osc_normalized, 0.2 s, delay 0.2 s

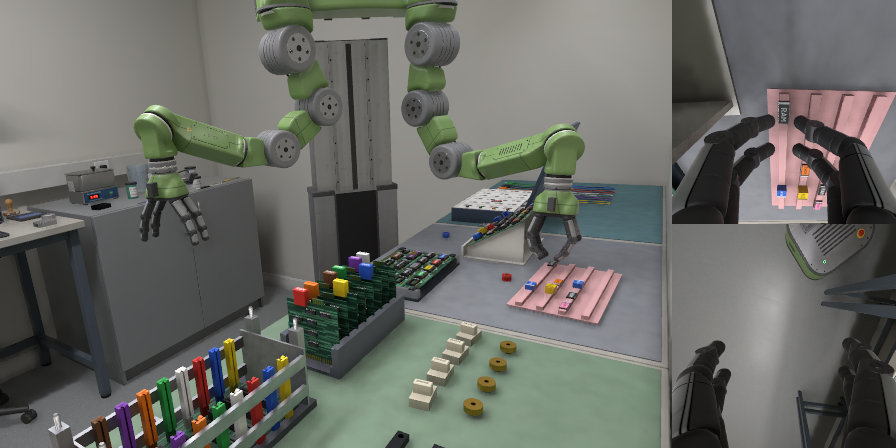R 228 -518 140, 0 0 -100, 57 82 0, 126, tips 18 -74 147, 18 74 147, -18 74 147, -18 -74 147. L 430 339 46, 9 -11 -99, 77 64 0, 20, tips 18 18 146, 18 -18 147, -18 -18 147, -18 18 147. Base. Camera 1348 -353 425, -95 19 -26, 21 98 -6

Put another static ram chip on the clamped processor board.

[0.000, 0.000, 0.000, 0.000, 0.000, 0.000, -1.00, 0.000, 0.000, 0.000, 0.000, 0.000, 0.000, 0.000, 0.000, 0.000, 0.000, 0.000, 0.000, 0.002, -0.004, -0.072, 0.000, 0.000, 0.000, 0.68, 0.000, 0.000, 0.000, 0.000, 0.000, 0.000, 0.000, 0.000, 0.000, 0.000, 0.000, 0.000, 0.000, 0.000, 0.000]
